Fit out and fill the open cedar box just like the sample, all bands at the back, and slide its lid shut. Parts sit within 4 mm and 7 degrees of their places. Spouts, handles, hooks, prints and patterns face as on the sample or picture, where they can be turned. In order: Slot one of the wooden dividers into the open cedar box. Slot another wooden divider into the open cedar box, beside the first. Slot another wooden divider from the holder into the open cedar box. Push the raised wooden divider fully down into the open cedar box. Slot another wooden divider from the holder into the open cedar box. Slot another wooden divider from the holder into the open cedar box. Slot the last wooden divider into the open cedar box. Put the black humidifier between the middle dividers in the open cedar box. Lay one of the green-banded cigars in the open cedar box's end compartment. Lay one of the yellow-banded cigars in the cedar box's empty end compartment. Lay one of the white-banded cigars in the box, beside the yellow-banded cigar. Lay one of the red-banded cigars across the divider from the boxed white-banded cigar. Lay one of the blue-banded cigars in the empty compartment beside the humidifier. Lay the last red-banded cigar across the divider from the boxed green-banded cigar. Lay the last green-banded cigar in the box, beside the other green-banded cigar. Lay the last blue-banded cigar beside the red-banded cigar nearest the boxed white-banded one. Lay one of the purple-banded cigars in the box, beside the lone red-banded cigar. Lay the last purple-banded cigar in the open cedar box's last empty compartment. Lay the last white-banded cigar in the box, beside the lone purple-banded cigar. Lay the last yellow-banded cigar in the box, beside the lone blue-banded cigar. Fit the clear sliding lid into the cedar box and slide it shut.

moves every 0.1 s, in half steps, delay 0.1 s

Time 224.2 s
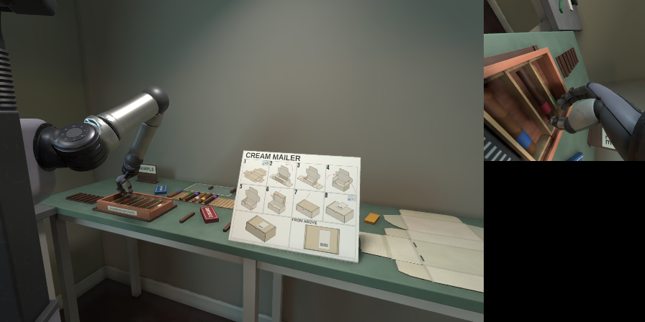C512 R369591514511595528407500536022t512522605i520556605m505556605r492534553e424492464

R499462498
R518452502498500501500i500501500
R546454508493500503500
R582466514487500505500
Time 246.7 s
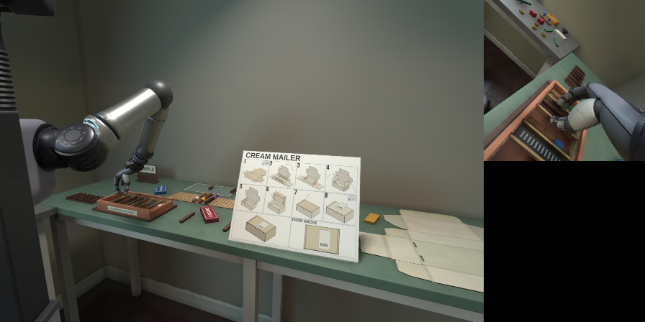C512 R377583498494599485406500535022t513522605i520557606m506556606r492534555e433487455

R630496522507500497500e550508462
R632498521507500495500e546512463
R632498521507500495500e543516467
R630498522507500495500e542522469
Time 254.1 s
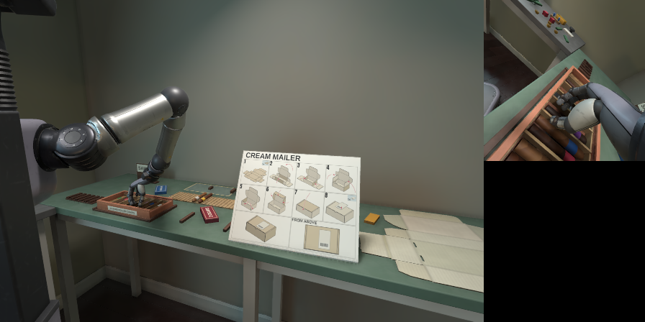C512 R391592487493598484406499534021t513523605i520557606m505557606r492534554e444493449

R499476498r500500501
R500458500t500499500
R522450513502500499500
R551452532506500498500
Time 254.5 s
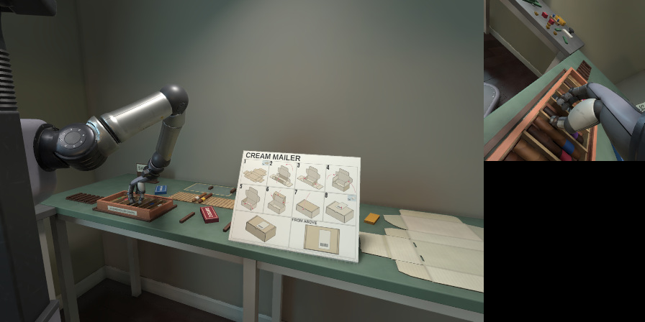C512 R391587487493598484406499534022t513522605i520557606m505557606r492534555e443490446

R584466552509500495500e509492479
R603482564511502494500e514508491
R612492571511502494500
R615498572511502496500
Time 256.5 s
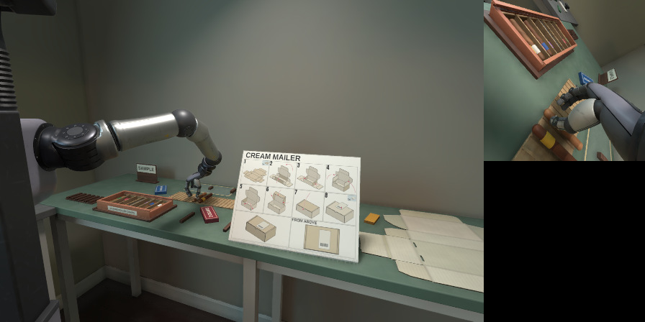C512 R443594517500600500406500535022t512522605i520557606m505557606r492534555e448512453

R499518498t500506500i500494500m500494500
Rt500505500i500494500m500499500
R499504498t500502499i499498499m500499499
Rt501507498i499497499m500497499r500500499
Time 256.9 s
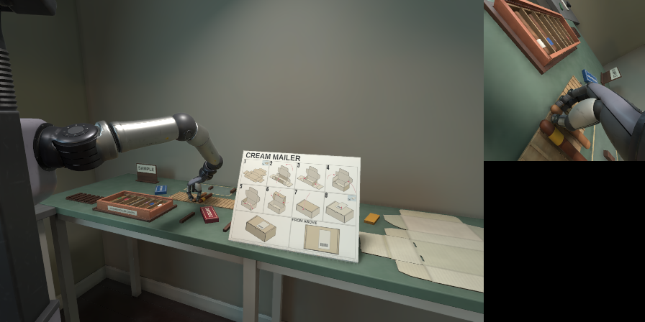C512 R443597517500600500406499535012t512526605i521551606m505551606r492534555e448513453

Rt501508497i499496498m500496498r500500497
Rm500496499
hold
R499500498r500500498
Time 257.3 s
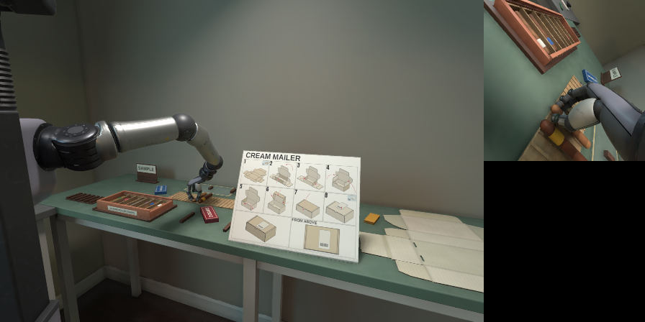C512 R443598517499600500406499535011t513527604i520551605m505551605r492534553e448513453

R499498498
R499484498
R499460498r500500498
R497436499500510500500
R497424497502524499500
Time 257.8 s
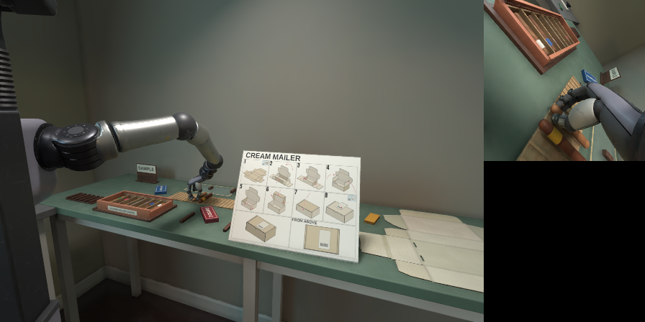C512 R444595518500600500406500535011t513527604i520551605m505551605r492534551e448512452

R497424497502538499500r500501499
R496434495502546499500
R492448496502548499500e505442456
R488464496504548499500e497446465
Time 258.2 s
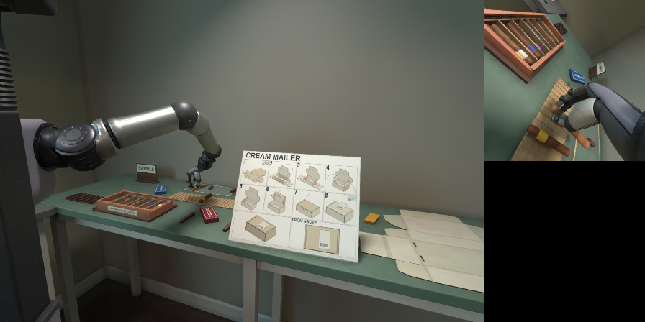C512 R443582517500600501416500555011t513527604i520551605m505551605r492535549e451500443

R483478494504548499500r500501499
R478488491504548500500
R473494491504548500500
R469496490504548500500
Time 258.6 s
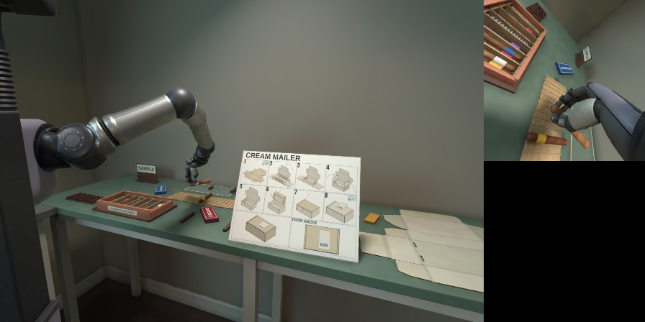C512 R441579517501600503432499573011t513527604i520551605m505551605r492536548e450494439

R467498491504548500500
R465498492504548500500
R466498489503548501500
R466498489504548500500
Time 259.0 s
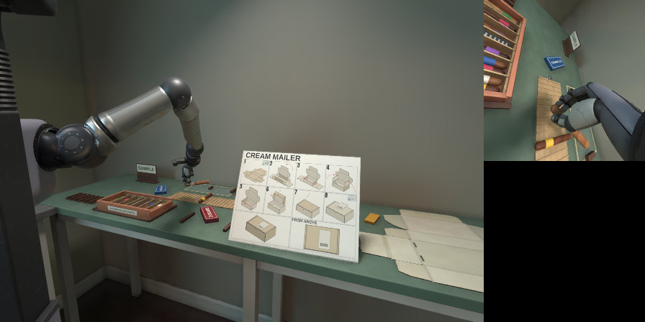C512 R435579515502600505459496591011t513527604i520551605m505551605r492536548e446486437

R466500489504550500500
R466500489505550502500
R466500489505548502500
R465498492505548502500
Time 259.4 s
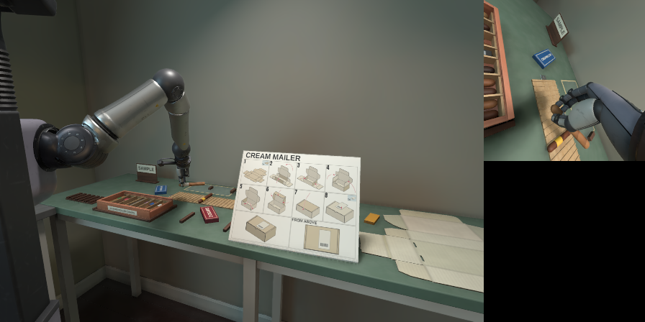C512 R430579514503600507483494598011t513527604i520551605m505551605r492536548e442482439

R465498492505548502500
R464498490503548503500e464484524
R466500489503548503500
R466500489503548503500
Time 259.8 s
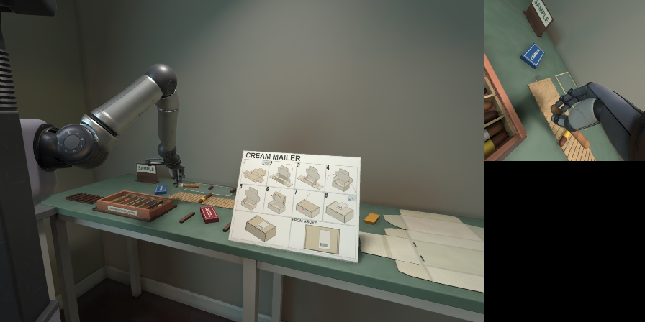C512 R425579513503600509511491599011t513527604i520551605m505551605r492536548e436478442

R466500489505548502500
R464498490505548502500
R464498490506548504500
R464498490506548504500
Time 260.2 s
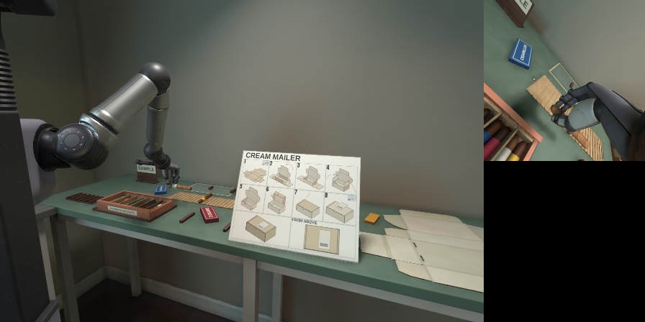C512 R419579511504599510539489592011t513527604i520551605m505551605r492536548e430476447

R466500489506548504500
R467500491506548504500
R465498492506548504500e464506529
R464498490504548505500
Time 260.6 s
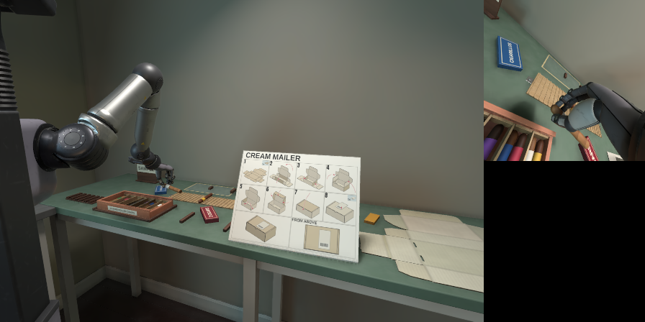C512 R413579510505599513566487574011t513527604i520551605m505551605r492536548e421476453

R464498490504548505500
R466500489505546507500
R464500490507546506500
R466500489507548506500
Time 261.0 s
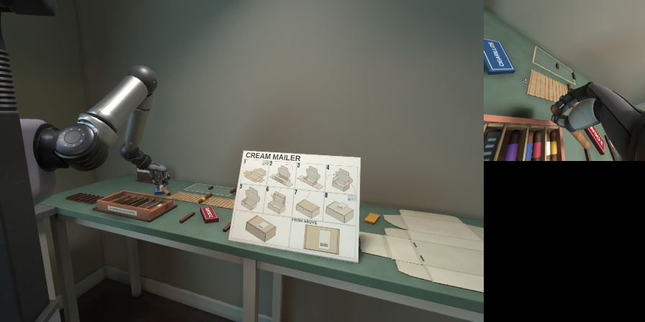C512 R408579509505599514582488556011t513527604i520551605m505551605r492536548e416477457

R464498490507548506500
R464498490507548506500
R464498490507548506500
R466498489507548506500
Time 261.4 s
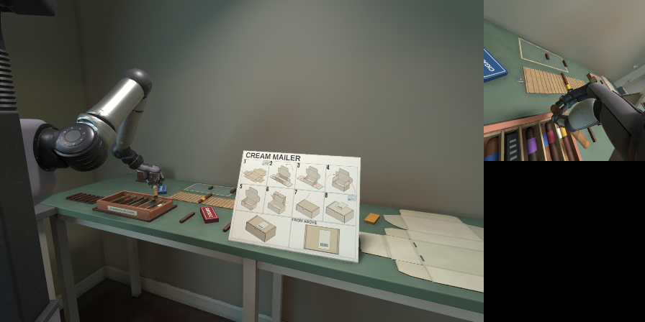C512 R403579507506598516595489530011t513527604i520551605m505551605r492536548e411479461

R467500491505548507500
R469502490505546507500
R471506492505546509500
R476508492507548508500
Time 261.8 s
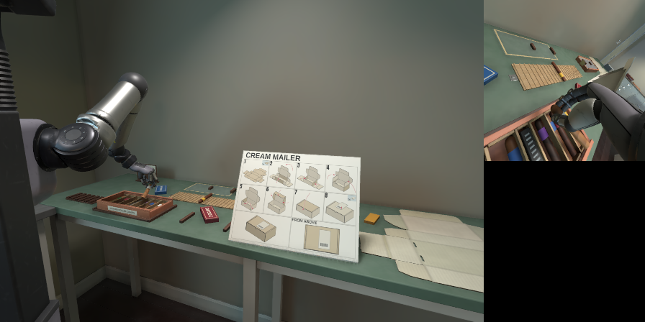C512 R397579506507598518600492502011t513527604i520551605m505551605r492536548e406482464

R481510494507548508500
R488508496507548508500
R492506496505538507500
R495502498504524505500
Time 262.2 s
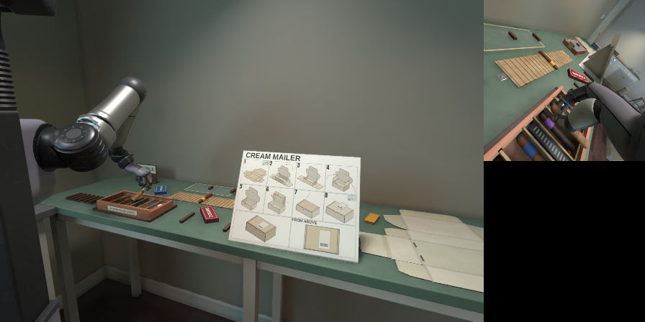C512 R394581505508598520597498474011t513527604i520551605m505551605r492536548e404485466

hold
hold
hold
R499512498498500501500
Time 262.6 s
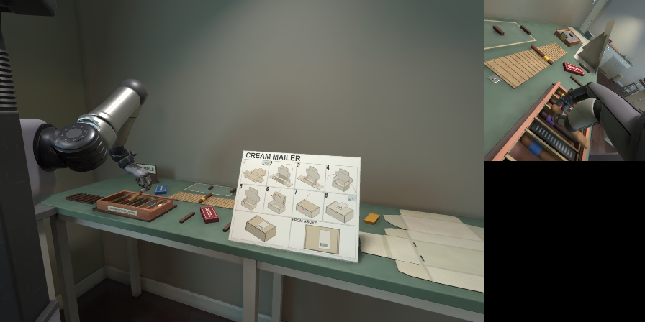C512 R394581505508598521593500464011t513527604i520551605m505551605r492536548e404486467

R499526498
R499536498
R499540498
R497538499
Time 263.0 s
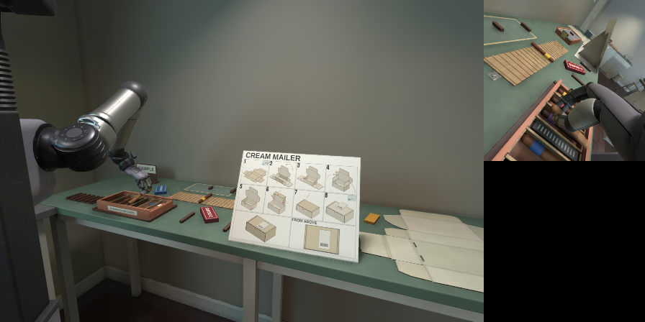C512 R394585505507598520593500464011t513527604i520551605m505551605r492536548e404489469

R497534497t500506499i499497499m500497499
R499524496500500500500t500502500i500499500m500499500
R499514498t500499500i500501500m500501500
R499506498t500498500i500502500m500502500
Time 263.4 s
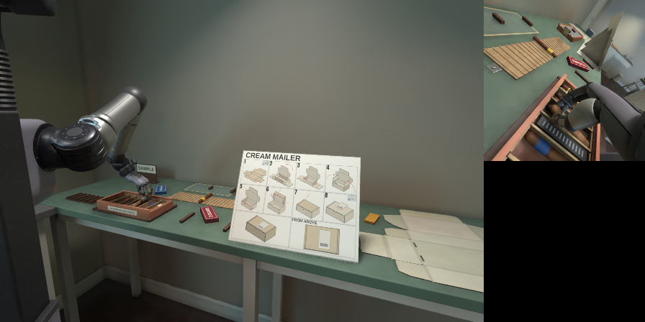C512 R394591505507598520593500464012t512526605i520551605m505551606r492536548e402492471

Rt500497500i500504500m500504500
Rt500497500
Rt500498500i500504500m500503500r500499502
Ri500502500r500499504
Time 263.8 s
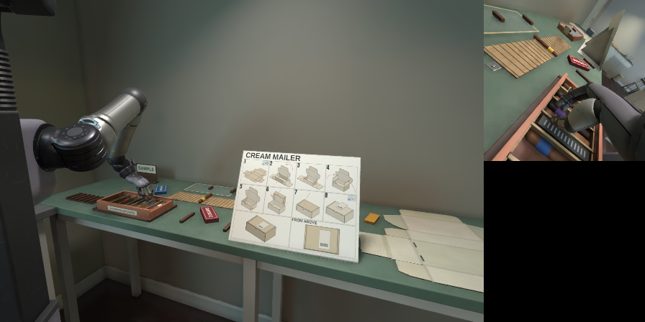C512 R394592505507598519593500464018t512523605i520554606m505554606r492536548e402493471

Rr500498505
R497496499r500499504
R497490499r500499503
R499480498r500500502
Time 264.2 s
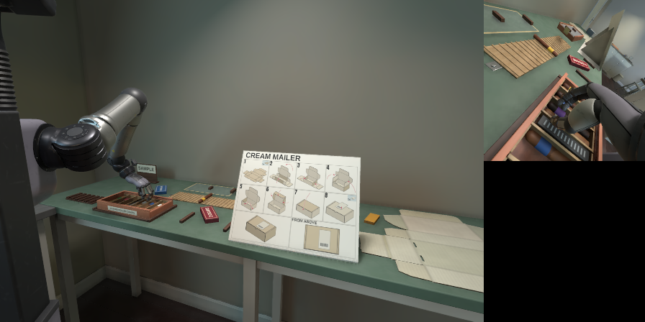C512 R394592505507598519593500464021t512523605i520556606m505556606r492534553e402493471

R499466498
R515456501498500501500t500499500m500501500r500500501
R543450505496500501500
R574458510493500503500
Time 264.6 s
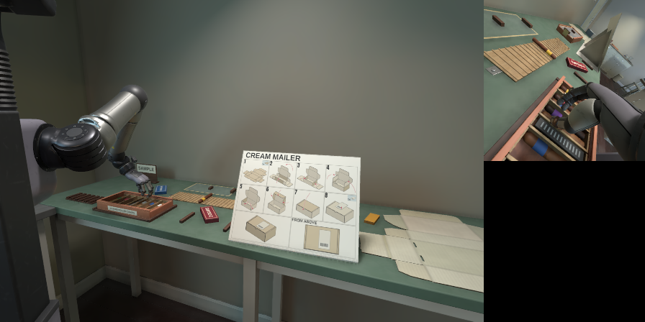C512 R394587505507598519593500464021t512522605i520556606m505556606r492534555e404490469

R601474513491500504500
R617488516489500504500
R623496516488500502500
R626498517488500502500
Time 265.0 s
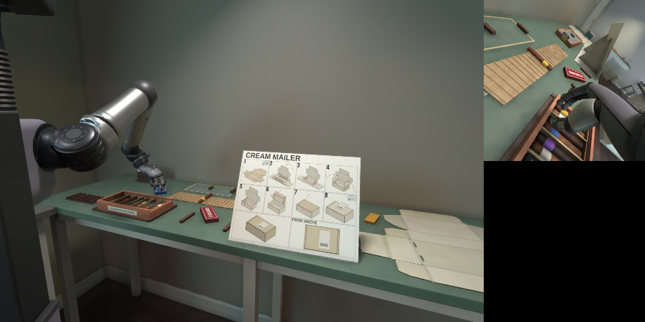C512 R409582507505599514593501464022t512522605i520556606m505557606r492533555e415487465

R625498515486500503500
R626500517487500505500
R626502517487500505500
R622512516489500504500
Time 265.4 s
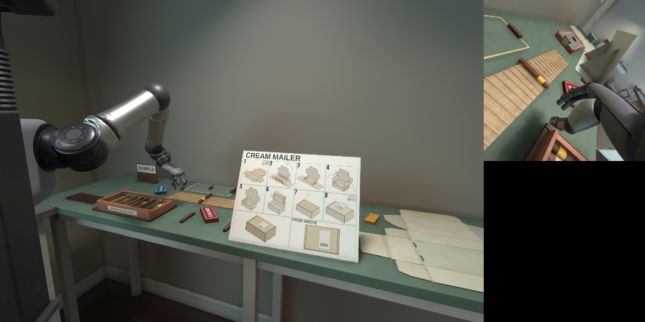C512 R431582510502600506593500464022t512522605i520556606m505557606r492533555e427490461

R610528514492500501500
R587540510494500500500
R560542507
R536532504
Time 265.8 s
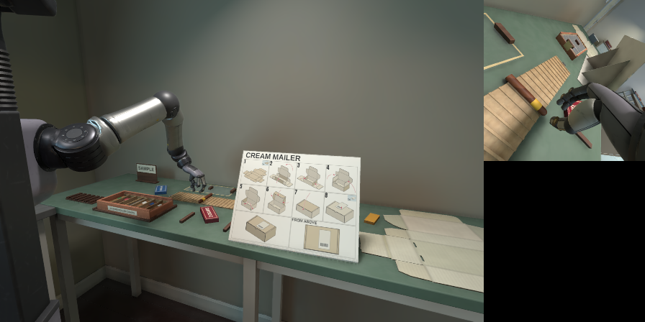C512 R451587513500600500593500464022t512522605i520556606m505557606r492533555e434498461

hold
R506506500
hold
hold
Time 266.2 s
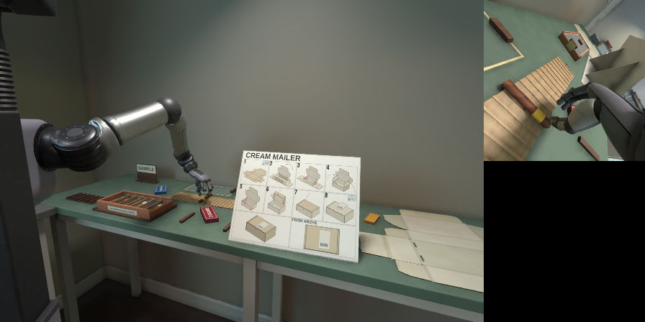C512 R454590513500600500593500464022t512522605i520556606m505557606r492533555e434500462

hold
R484510504
R473522508
R473534508
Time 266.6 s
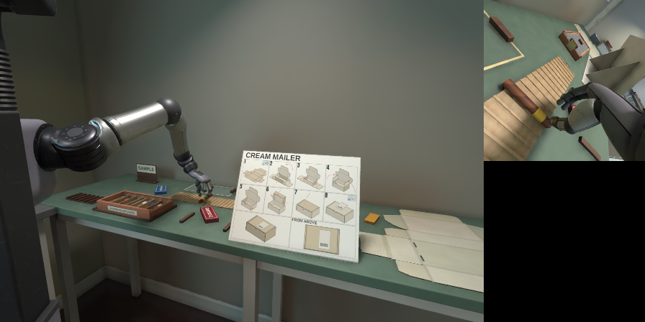C512 R453592514500600500593500464022t512522605i520556606m505557606r492533555e433501463

R482536504t501505500i500495500m500495500
R492530501t501506500i500494500m500494500
R496518500i500494500m500494500
Rt500505500i500494500m500494500
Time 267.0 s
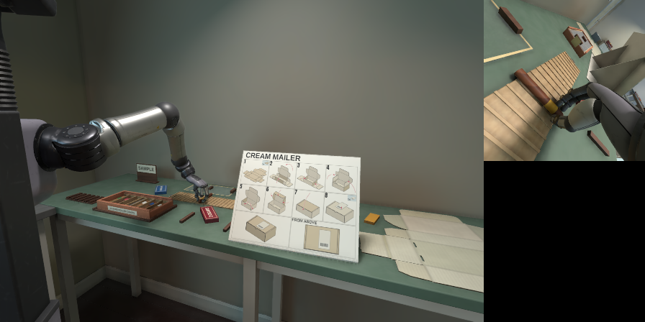C512 R451597514500600500593499464013t513526605i520552606m505552606r492533555e431505465

Rt500502499i499498499m500498499
R497502499t500506498i499496498m500497498r500500499
Rt501508497m500496497r500500497
hold
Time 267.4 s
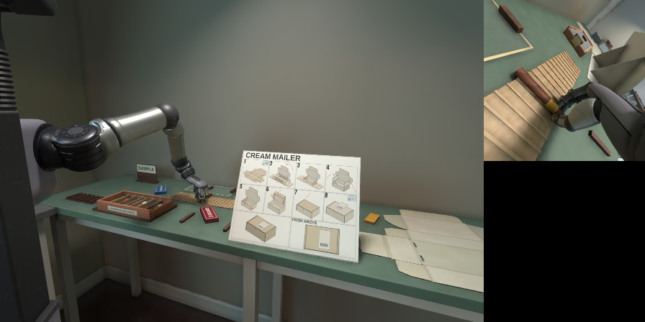C512 R451598514501600500593499464012t513527604i520551605m506551605r492534555e431505465

Rt501506498
R497498499m499496499r500500498
R497496499r500500498
R497480499
R497458499r500501498
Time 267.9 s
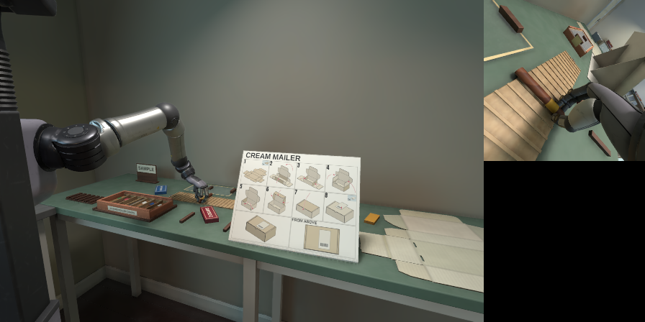C512 R451598514500600500593500464012t513527604i520551605m505552605r492534551e431505465

R497436499502490499500
R499424496502476499500e516444464
R499426496502462499500e518440457
R495434498502456499500r500501499
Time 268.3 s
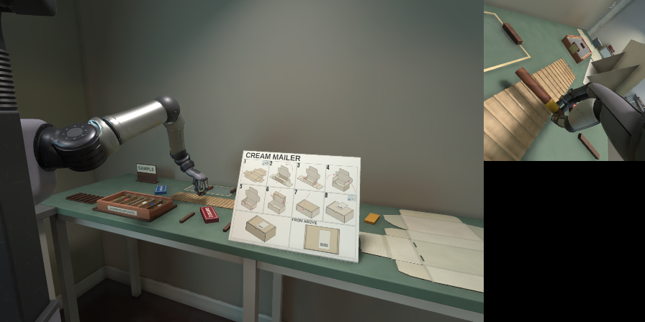C512 R451588514500600501596500472011t513527604i520551605m505551605r492535549e433499462

R489448498502452499500
R482464498503452497500
R475478497503452497500
R468488495503452497500
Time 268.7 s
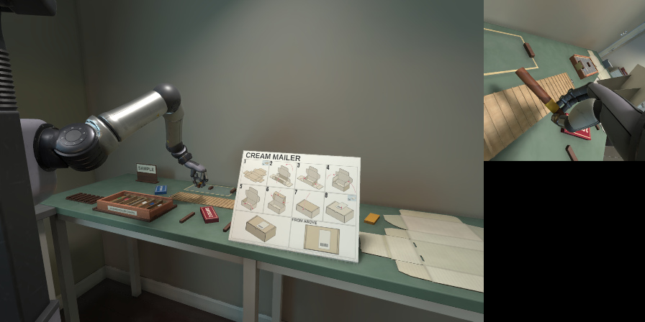C512 R449579514501600503600499502011t513527604i520551605m505551605r492535549e436489454

R460494496503452497500
R456496495503452497500
R451498495501452497500
R451498495501450497500
